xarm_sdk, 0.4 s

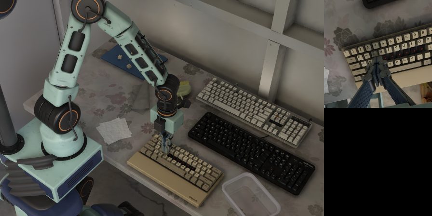R 272 -238 52, 0 0 -100, 0 -100 0, 0. Base. Camera -599 -873 1332, 56 42 -71, 60 -80 0
arm.set_servo_cartesian([272.1, -238.2, 52.2, -179.7, 0.2, -0.1])
arm.set_gripper_position(0)
base.move(0.0, 0.0, 0.0)

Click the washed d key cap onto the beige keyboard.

arm.set_servo_cartesian([272.0, -238.8, 40.6, -179.8, 0.1, -0.1])
base.move(-0.2, -0.2, 0.0)
